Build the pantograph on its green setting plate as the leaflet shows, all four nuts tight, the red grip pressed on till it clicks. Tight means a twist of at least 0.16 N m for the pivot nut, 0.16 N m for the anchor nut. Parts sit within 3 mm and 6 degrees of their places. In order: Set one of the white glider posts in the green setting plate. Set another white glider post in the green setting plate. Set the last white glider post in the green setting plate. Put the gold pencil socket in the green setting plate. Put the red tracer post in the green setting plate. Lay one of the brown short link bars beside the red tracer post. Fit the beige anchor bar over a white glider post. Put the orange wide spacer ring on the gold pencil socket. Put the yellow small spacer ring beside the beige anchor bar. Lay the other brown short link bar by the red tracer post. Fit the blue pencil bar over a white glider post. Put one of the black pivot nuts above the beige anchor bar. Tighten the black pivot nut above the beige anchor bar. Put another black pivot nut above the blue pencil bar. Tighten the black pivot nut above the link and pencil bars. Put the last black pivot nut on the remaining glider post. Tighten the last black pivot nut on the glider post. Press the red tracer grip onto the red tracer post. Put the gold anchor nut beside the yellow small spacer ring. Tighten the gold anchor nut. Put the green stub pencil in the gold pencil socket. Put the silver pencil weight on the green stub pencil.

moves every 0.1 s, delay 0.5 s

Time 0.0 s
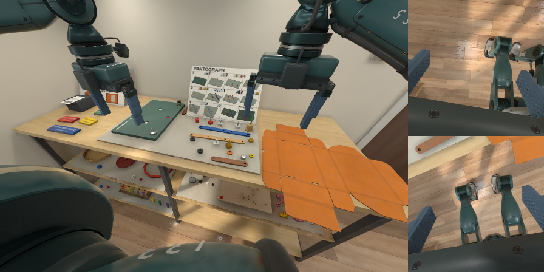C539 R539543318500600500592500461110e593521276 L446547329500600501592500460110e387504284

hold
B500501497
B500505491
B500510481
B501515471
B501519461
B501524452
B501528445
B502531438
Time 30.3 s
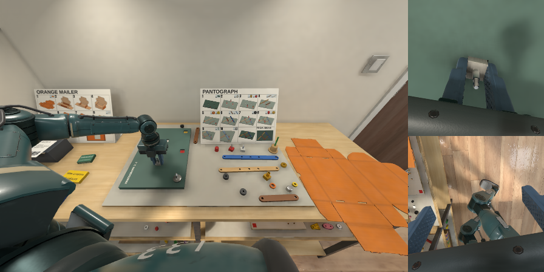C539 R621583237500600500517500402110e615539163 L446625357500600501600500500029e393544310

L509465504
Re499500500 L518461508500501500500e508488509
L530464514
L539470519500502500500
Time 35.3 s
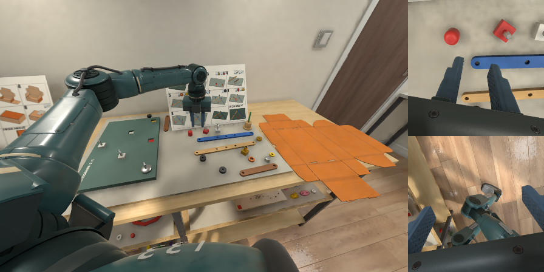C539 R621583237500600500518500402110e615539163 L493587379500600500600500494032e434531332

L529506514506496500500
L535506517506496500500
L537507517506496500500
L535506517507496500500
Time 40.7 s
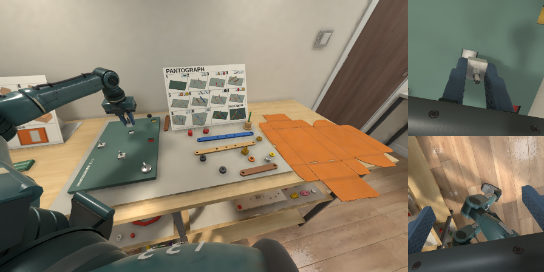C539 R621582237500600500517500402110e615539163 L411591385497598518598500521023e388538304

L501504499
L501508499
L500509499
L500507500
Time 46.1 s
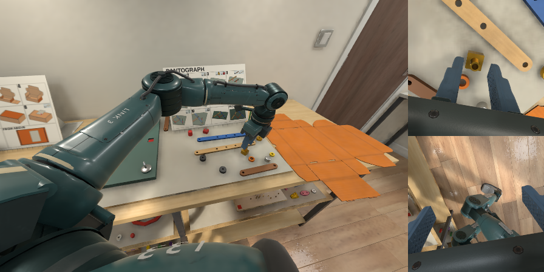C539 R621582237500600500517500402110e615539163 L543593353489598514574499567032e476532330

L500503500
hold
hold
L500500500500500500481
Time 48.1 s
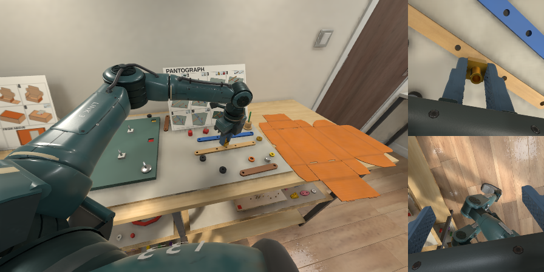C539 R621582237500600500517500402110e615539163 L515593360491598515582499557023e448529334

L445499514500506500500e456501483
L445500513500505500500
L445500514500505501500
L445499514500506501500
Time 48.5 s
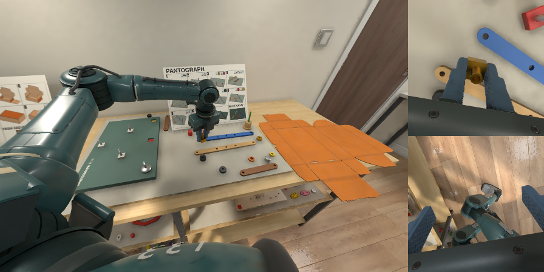C539 R621582237500600500517500402110e615539163 L492593366492598516586499550023e427530331

L445499515500506500500
L446499516500506500500
L449500521500505501500
L453500528500505501500e491500492
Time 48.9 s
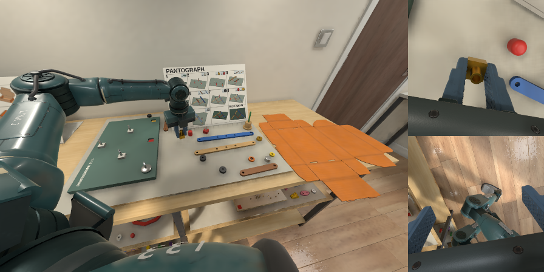C539 R621582237500600500517500402110e615539163 L469593372493598517590499543023e409532323

L462500538500506500500
L471499546501506500500
L481500550501506501500
L489500551501506501500
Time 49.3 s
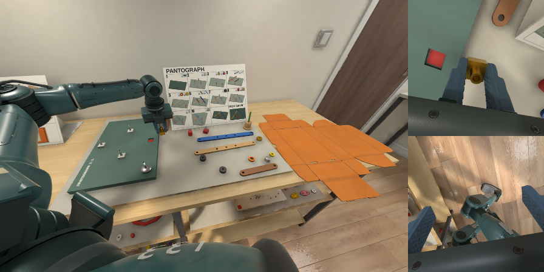C539 R621582237500600500517500402110e615539163 L446593379494598517594499535023e398535315

L494501543500506500500
L496503533500506500500
L498502518
hold
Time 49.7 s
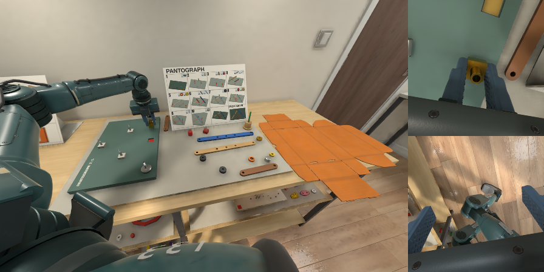C539 R621582237500600500517500402110e615539163 L433593396496598517596500527023e403535319

hold
L501500500501500500500
hold
hold
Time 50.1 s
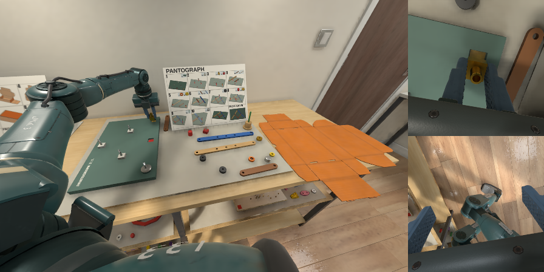C539 R621582237500600500517500402110e615539163 L430594410497599517598500520023e416536327

L501504500
L500508500500499500500
L500509500
L500507500
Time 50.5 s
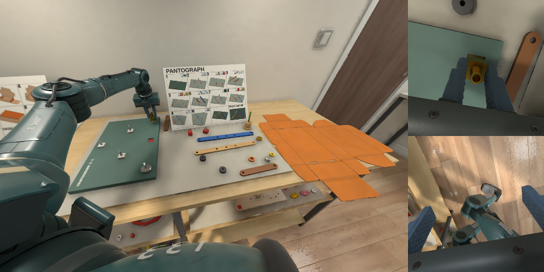C539 R621582237500600500517500402110e615539163 L430594410497598518598500520023e416536327

L500506500
L500505500
hold
hold
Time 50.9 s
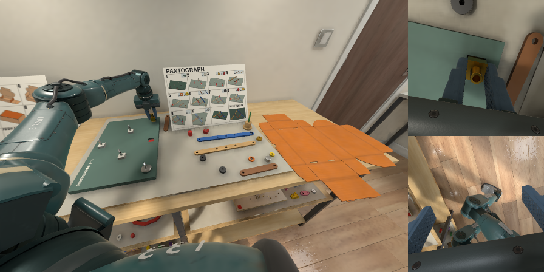C539 R621582237500600500517500402110e615539163 L430596410497598518598500521023e416538327

L500500500
hold
L500500500500500500514
L500500500500500500509
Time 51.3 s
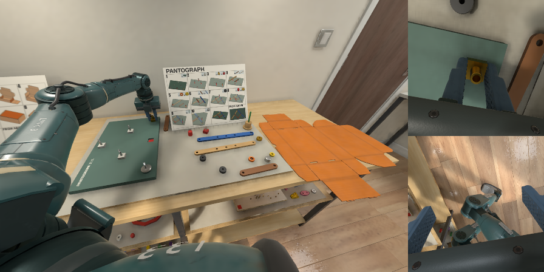C539 R621582237500600500517500402110e615539163 L430598410497598518598500521023e416538327

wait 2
L500499500
L500489500
L501479498
L503475486499503500500e485484490
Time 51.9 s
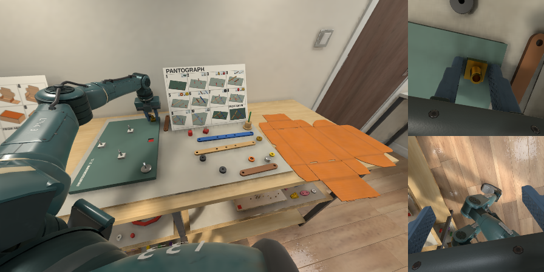C539 R621582237500600500517500402110e615539163 L430598410497598518598499521032e416539327

L505480471498507500500
L506491458497509499500
L510503452497509499500
L522508456496509500500
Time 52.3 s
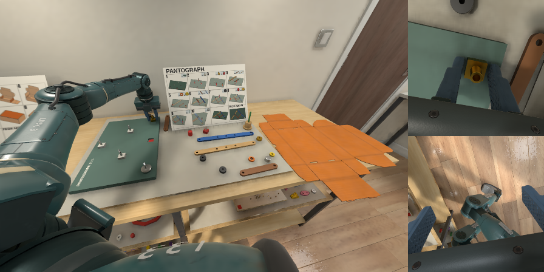C539 R621582237500600500517500402110e615539163 L430595410497598518598500521032e416537327

L535507464496510500500
L545505478496510500500
L550503490497510500500e521494515
L554502499497510500500
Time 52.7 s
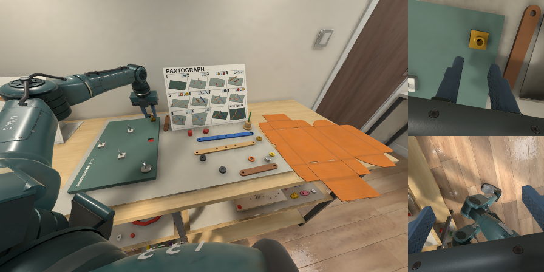C539 R621582237500600500517500402110e615539163 L433589398499599516599500511032e402534318

L554501503497510500500
L553501504497509500500
L553500504497509500500
L553500504497510500500
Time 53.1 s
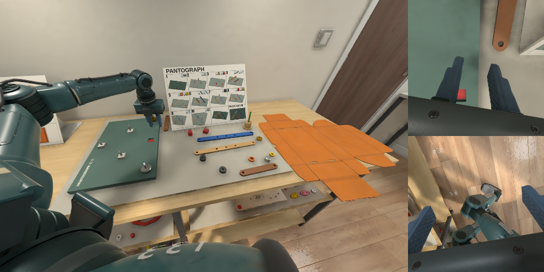C539 R621582237500600500517500402110e615539163 L448592385500599512600500497032e404533320

L552501504497510500500e547499515
L550500504498510500500e546498511
L547500504498510501500
L539500503498509501500
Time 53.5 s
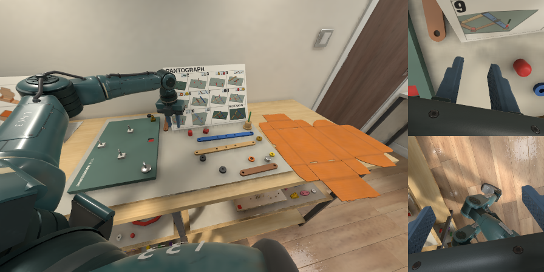C539 R621582237500600500517500402110e615539163 L470592386501600508599500483032e421532329

L530501502498509501500
L516500501499506500500
hold
hold
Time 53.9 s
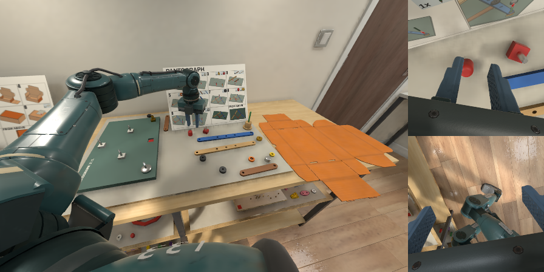C539 R621583237500600500518500402110e615539163 L492592388501600503595500469032e441533334

L500500500
L500501500
L500509500
L500517500
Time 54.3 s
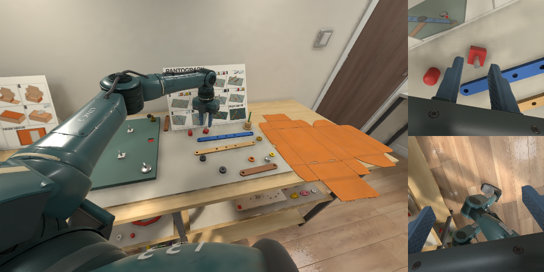C539 R620583237500600500517500402110e615539163 L502592388500600500591500459032e450534334

L500519500
L500517500
L500512500
L500508500
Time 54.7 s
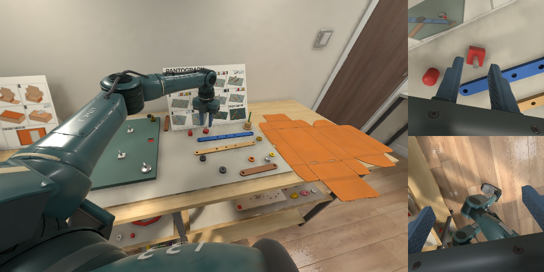C539 R621583237500600500517500402110e615539163 L502593389500600501591500459032e450535335

L500504500
hold
hold
L500499500500500500481
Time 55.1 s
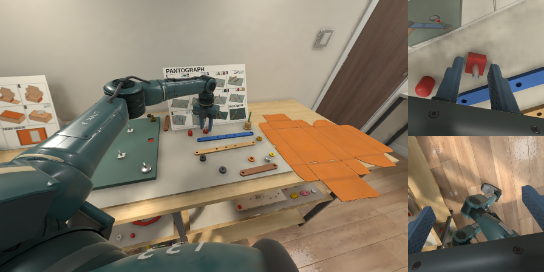C539 R621583237500600500517500402110e615539163 L502600388500600500591500460032e450538335

hold
hold
hold
L500499500
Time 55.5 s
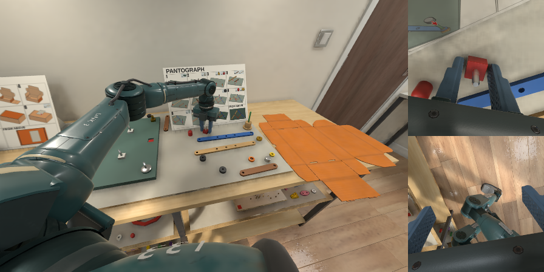C539 R621583237500600500517500402110e615539163 L502602389500600501591500460032e450539335

L499490500500498500500
L497480499500496500500
L486472496500493500500e483482498
L472472491499490500500e468480496
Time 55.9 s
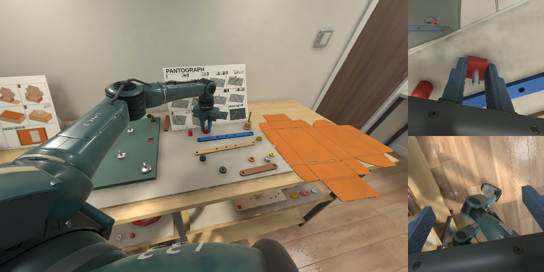C539 R621583237500600500517500402110e615539163 L502601389500600501591500460023e450539335

L459479488499488500500
L452489486500488500500
L449496485500489500500
L449499484499489500500
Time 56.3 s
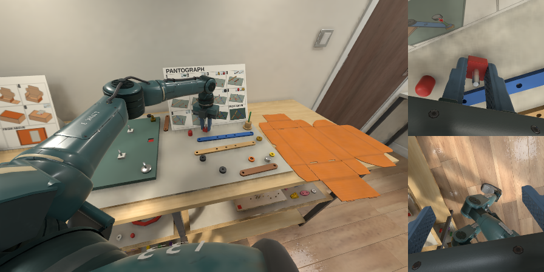C539 R621583237500600500517500402110e615539163 L501596388501600501593500463023e447534334

L449500484499488500500
L449500484500488500500e456499478
L449500484500489500500
L450500485499489500500
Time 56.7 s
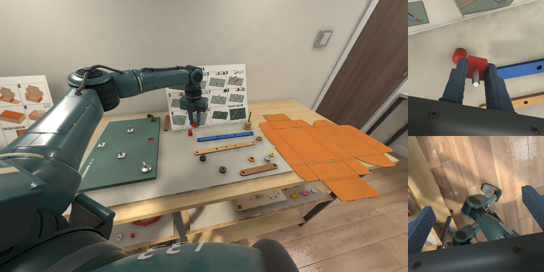C539 R621582237500600500518500402110e615539163 L484588383501600501598500479023e426530330

L452504485499488501500
L457507487500488501500
L467513490500489500500
L479516494500490500500
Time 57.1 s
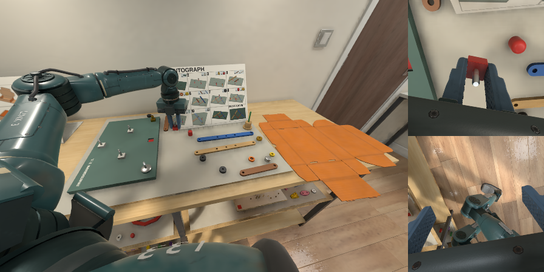C539 R621582237500600500517500402110e615539163 L462588376501600502600499496023e407531321

L490512497499493501500
hold
L500500500
hold
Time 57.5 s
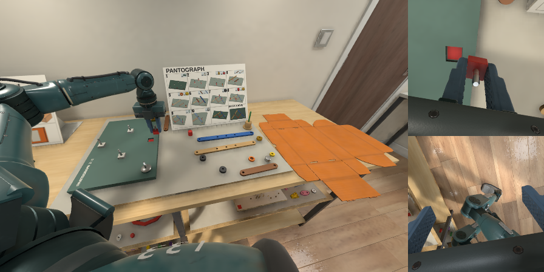C539 R621582237500600500517500402110e615539163 L443590371500600501599499513023e394535311

L500501500
L500504500
L500508500
L500509500
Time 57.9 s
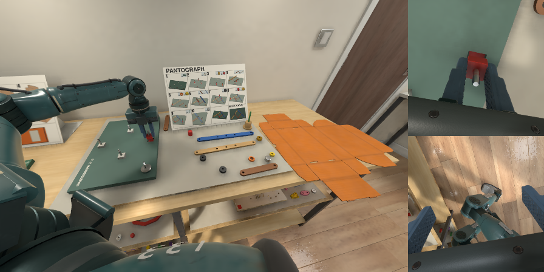C539 R621582237500600500517500402110e615539163 L439594369500600500598500521023e393536310

L500507500
L500506500
L500505500
L500503500
L500501500
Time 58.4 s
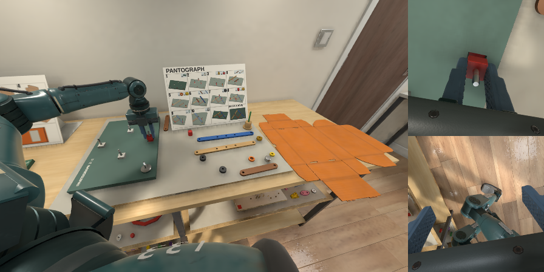C539 R621582237500600500517500402110e615539163 L439596369500600500598500521023e393536310

hold
hold
L500500500500500500514
L500500500500500500509
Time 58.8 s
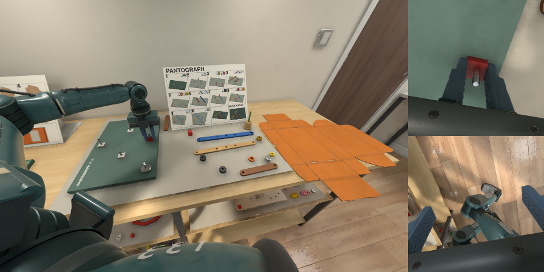C539 R621582237500600500517500402110e615539163 L439599369500600500598500521023e393537310

hold
hold
hold
hold
L500494500
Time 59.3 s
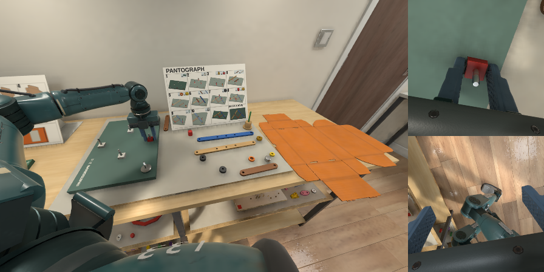C539 R621582237500600500517500402110e615539163 L439599369500600501598500521037e393537310

L500482500
L502468505502500500500
L506459513505501500500e505488504
L512463527508502501500e513485511
L518478542511502502500e523487520
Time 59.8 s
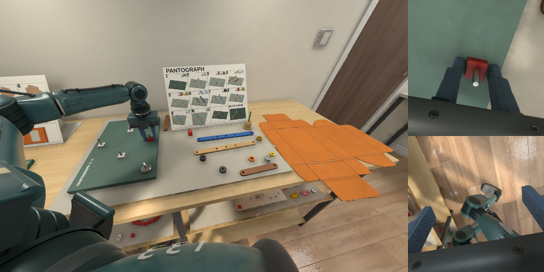C539 R621582237500600500517500402110e615539163 L439598369500600500598500521032e393537310

L521498549513502503496e527492522
L520515547514503503500
L514525535514503502500
L508530521514503502500
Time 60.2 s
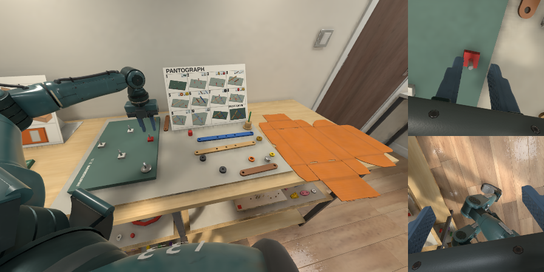C539 R621583237500600500517500402110e615539163 L442584375500600507598499519032e395533312

L503524509511502501500
L501512503506501500500
L500503501
hold
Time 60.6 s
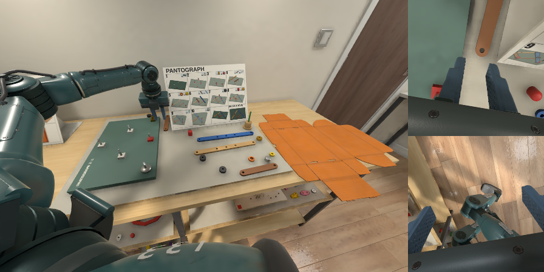C539 R620582237500600500517500402110e615539163 L449587393497597525599499516028e405531320

hold
hold
L500509500
L500517500
